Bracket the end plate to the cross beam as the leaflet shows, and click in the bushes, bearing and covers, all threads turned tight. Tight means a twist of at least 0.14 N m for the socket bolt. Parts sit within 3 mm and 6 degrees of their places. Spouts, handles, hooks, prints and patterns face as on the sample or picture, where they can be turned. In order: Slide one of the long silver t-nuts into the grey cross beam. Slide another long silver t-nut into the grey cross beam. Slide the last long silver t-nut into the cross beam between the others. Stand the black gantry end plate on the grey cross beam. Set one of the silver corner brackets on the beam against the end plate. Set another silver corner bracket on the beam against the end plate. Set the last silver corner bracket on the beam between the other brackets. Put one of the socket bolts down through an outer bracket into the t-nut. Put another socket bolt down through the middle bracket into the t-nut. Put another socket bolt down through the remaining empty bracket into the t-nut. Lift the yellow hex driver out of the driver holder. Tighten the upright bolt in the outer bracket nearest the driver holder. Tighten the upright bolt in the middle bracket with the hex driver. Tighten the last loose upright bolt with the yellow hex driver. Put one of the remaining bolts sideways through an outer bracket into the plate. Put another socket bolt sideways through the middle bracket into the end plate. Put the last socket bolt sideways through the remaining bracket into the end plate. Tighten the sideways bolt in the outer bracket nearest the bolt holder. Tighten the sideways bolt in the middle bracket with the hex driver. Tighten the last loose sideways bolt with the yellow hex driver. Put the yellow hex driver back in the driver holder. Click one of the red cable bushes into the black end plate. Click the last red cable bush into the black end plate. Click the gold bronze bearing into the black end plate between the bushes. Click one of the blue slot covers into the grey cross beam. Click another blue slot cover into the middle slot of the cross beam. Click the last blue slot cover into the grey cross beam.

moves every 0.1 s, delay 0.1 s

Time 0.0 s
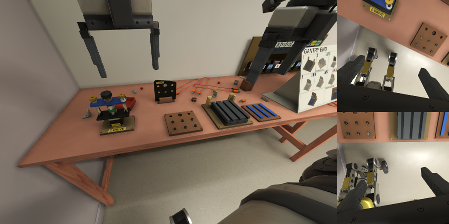C540 R564530320500600500592500540110e612496270 L478526318500600500592500540110e433483264

hold
R500498500 L500498500
R500493500e500493500 L500493500e500493500
R500487500e500486500 L500486500e500486500
R500481500e500481500 L500480500e500480500
R500476500e499478500 L500476500e501479500
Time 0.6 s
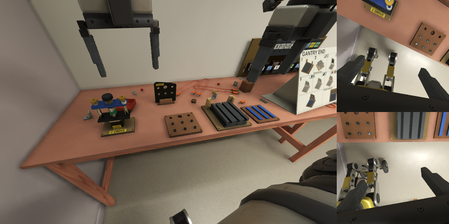C540 R564530320500600500592500540110e612497270 L478525318500600500592500540110e433484263

R500474500e499476500 L500474500e502478500
R500477500e499478500 L500477500e501478500
R500479500e500479500 L500480500e500479500
R500480500e500480500 L500481500e500480500
R500480500e500480500 L500480500e500480500
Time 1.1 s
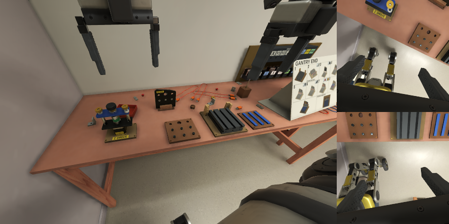C540 R564528320500600500592500540110e611496270 L478524318500600500592500540110e433484263

R500479500e500480500 L500479500e500480500
R500480500e500480500 L500480500e500480500
R500481500e500480500 L500481500e500480500
R500481500e500480500 L500481500e499480500
R500480500e500480500 L500480500e499480500
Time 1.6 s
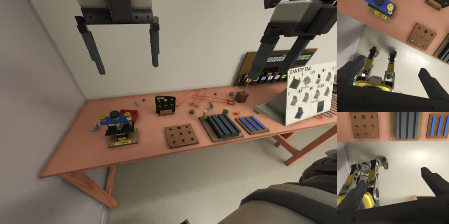C540 R564528320500600500592500540110e611496270 L478524318500600500592500540110e433484263

R500480500e500480500 L500480500e500480500
R500483500e501482500 L500483500e499480500
R500488500e502485501 L500488500e498483501
Le498491501
hold
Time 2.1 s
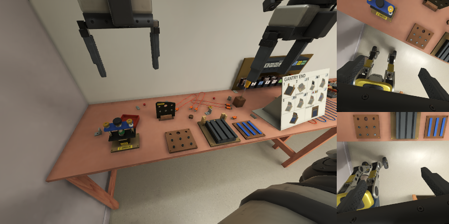C540 R564530320500600500592500540110e612496270 L478526318500600500592500540110e433484263

hold
hold
hold
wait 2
R502502501500501501500
R504505502500503502500
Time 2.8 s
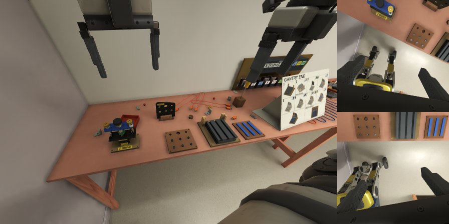C540 R564530320500600500592500540110e612496271 L478526318500600500592500540110e433483263

R505508502501504502500
R506510503501505503500
R505512504501505504500
R505515505501506505500
R504518506501506505500
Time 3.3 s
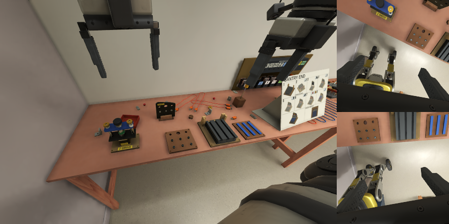C540 R566535322495600502594504533110e615502270 L478526318500600500592500540110e433483264

R501520506501506505500e508523502
R497522507501506505500e507527507
R493523508501505506500e505528510
R488523509501504505500e504528512
R483523509501502505500e501528516
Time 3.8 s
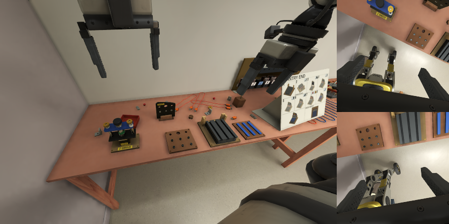C540 R566546325485599505596514523110e620516272 L478526318500600500592500540110e433483263

R478522509502501504500e498526519
R474519509502500504500e496523521
R471516509503499503500e492518525
R469514508504498501500e490515525
R467511507505497501500e488511526
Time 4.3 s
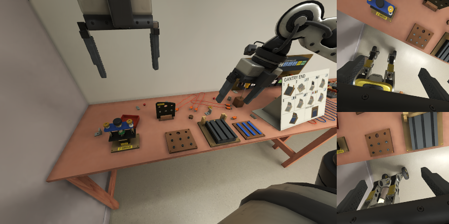C540 R553557330478597508595520522110e618528283 L478526318500600500592500540110e433483263

R466508506505496500500e486506526 Le500499499
R467506505506496499500e485502525
R466503505508495498500e483496526 L500500500e500500499
R470502503508495497500e484492523 Le500501501
R476500502507496497500e485491518
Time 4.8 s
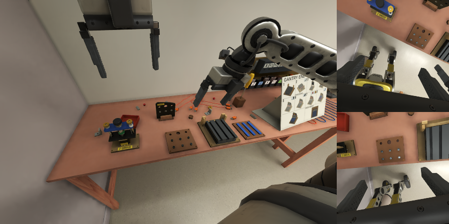C540 R536561334478596517594516531110e611531297 L478526318500600500592500540110e433483263

R479499502507497497500e487491516
R482499502507497497500e488489513
R485499501507497497500e489487510
R488498501506498497500e492489508
R491498501505499498500e492490506
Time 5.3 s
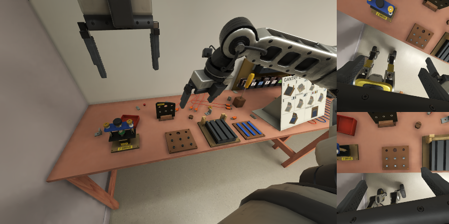C540 R525561335483594528592505538110e603526305 L478526318500600500592500540110e433483263

R494498501504499498500e495492504
R496499501503499499500e496493502
R497500500e499497501
R499500500
hold
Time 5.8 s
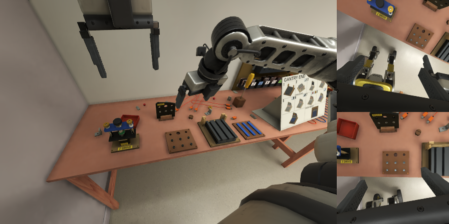C540 R522560335485593534592500540110e601522307 L478526318500600500592500540110e433483264

hold
L499501500500500500460
L497505501502500501460
L494512503504500502460
L488524505507500503460
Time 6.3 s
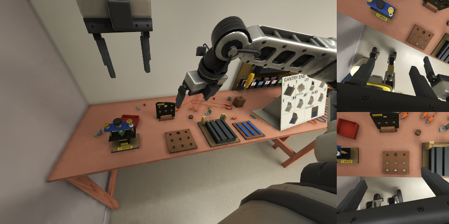C540 R522560335485593534592500540110e601522307 L477528318499600502592500540055e432483263

L482535507510500504500
L476544509513500506500
L474549510515500507500e480502492
L476546509514500506500e485501493
L480539507512500505500
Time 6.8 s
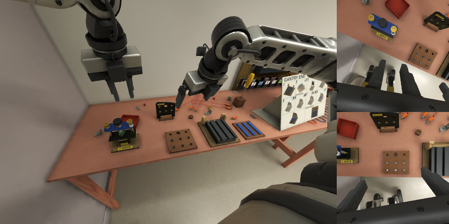C540 R522560335485593534592500540110e601522307 L466549323489597523592500540030e422485261

L486528505509500504500
L491517503506500502500
L496507502
hold
hold
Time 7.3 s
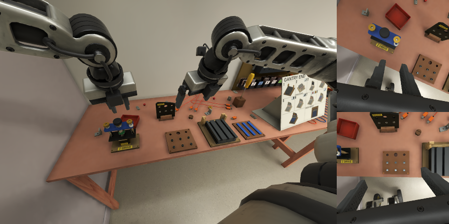C540 R522560335485593534592500540110e601522307 L461560325485593535592500540030e418486260

hold
B500500498
B501500493
B502500486
B502500479
B503500471
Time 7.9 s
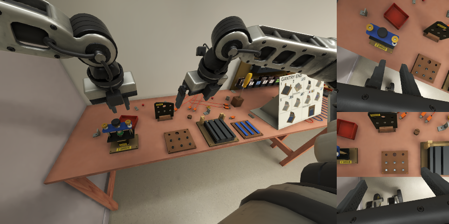C540 R522560335485593534592500540110e601522307 L461560325485593535592500540030e418486260

B504500464
R501500500 B505500457
L501500501 B506500450
B506499444
B507499439
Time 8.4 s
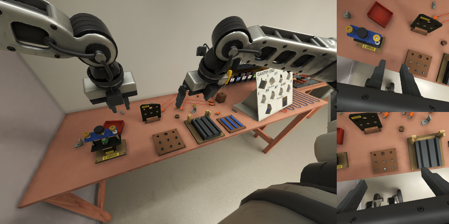C540 R522560335485593534592500540110e601522307 L461560325485593534592500540030e419486260

R501500500 B507500434
B508500429
B508499426
B509499423
B509499420
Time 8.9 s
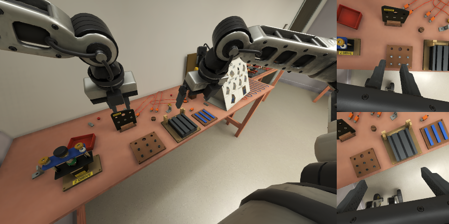C540 R522560335485593534592500540110e601522307 L461560325485593534592500540030e419486260

L500500500500501500500 B509500417
B509500416
B509499415
B509499415
R501500500 B510499416
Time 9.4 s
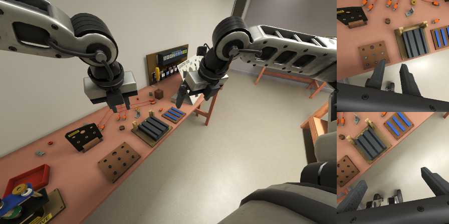C540 R522560335485593534592500540110e601522307 L461560325486593534592500539030e419486260

B510499417
B509499419
B508500422
B508500426
B508499430
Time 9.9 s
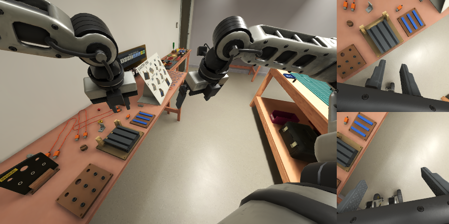C540 R522560335485593534592500540110e601522306 L461560325485593534592500539030e418486260

B507499434
B507500439
B506500444
R498500500 B506500450
B505500457
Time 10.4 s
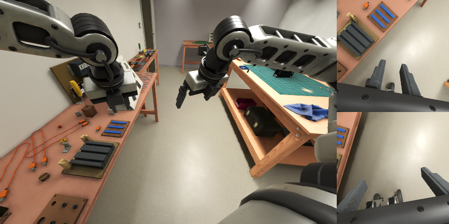C540 R522560335485593534592500540110e601522307 L461560325485593534592500539030e419486260

B504500464
L499500499 B503500471
B502500478
B502500485
R499500500 L499500500500499500500
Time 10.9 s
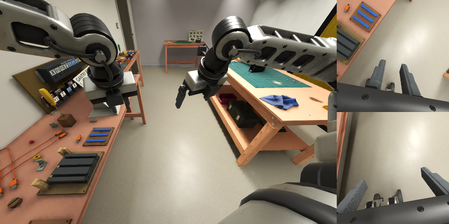C540 R522560335485593534592500540110e601522307 L461560325486593534592500539030e418486260

hold
hold
hold
hold
L495501496500497499485
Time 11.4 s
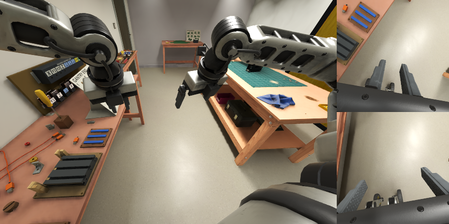C540 R522560335485593534592500540110e601522307 L461560325485593534592500540030e418486260

L488503490500494498500
L478505480501489496500
L468508472501483494500
L460510465502479492500e467497466
L455511460502476491500e464499459
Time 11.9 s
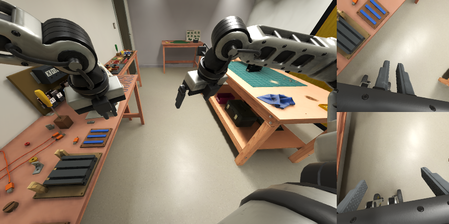C540 R522560335485593534592500540110e601522307 L452562317485593533584494554015e411485253

L453511457502474490500e462504454
L454512457501472490500e455520453
L455514456501469489500e449541452
L456516455501466489500e452551448
L457516454501463489500e462554443
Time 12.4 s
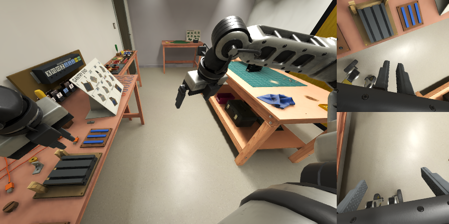C540 R522560335485593534592501540110e601522307 L428568295488595529545479587015e387493229

L459517453501461489500e473558438
L459518453501459488500
L458518453501459488500
L458517452501459489500
L459517451500458490500
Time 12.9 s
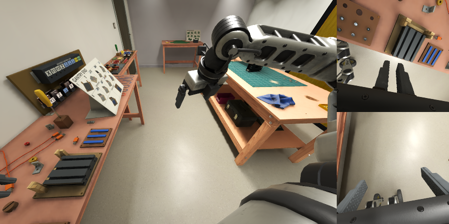C540 R522560335485593534592500540110e601522307 L405577270490597524472474593015e375524194

L458517452500458491500e528548444
L458518452499458491500e533540451
L458518451499458491500e536535459
L458517452499458492500e534529468
L457517451499458493500e532522474
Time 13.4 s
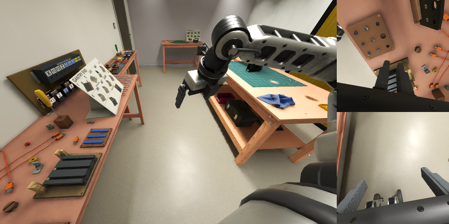C540 R522560335485593534592500540110e601522307 L384586245493598518412485545015e390550165

L457517451499458493500e527516480
L458517451499458493500e522512485
L458517451498458494500e516509491
L457518452498458494500e510506495
L456520454498457495500e503503499
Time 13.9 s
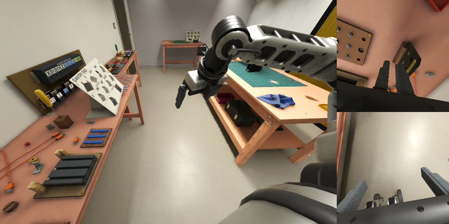C540 R522560335485593534592500540110e601522307 L362596220495599512405498470015e404559155

L455523458498457496500e497502503
L454525461498457496500e491501508
L453527464498456497500e485500513
L452529466497456497500e480498517
L454530467497458497500e475496522
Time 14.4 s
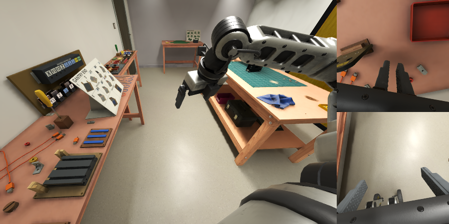C540 R522560335485593534592500540110e601522307 L338609199497600506455504411015e401560158

L457530470497460498500e473495526
L466527475497468499500e477497526
L476523482498476500500e482500523
L486516490499486501500e490502515
L494510495499494501500
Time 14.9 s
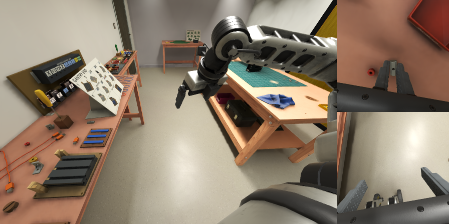C540 R522560335485593534592500540110e601522307 L320624185500600501518501402015e390559171

L498504498
hold
L499500500
hold
hold
L500500501500498500500
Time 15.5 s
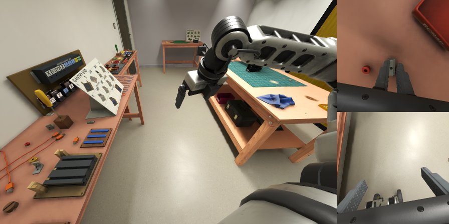C540 R522560335485593534592500540110e601522307 L318627184500600500523500403015e389560173

L500501501500494500500
L499502501500491500500
L499503501500489499500
L499502502500490499500
L500502501500492500500
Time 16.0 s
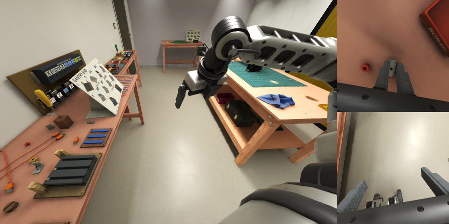C540 R522560335485593534592500540110e601522307 L318628184500600500536500407015e388560174

L501503501
L502505501
L502507501
L503508501
L502508501
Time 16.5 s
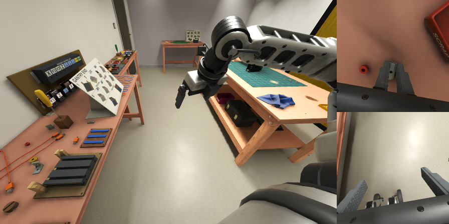C540 R522560335485593534592500540110e601522307 L319631185500600500541500409015e388561174

L501507501
L500506500
L500505500
hold
L501503500
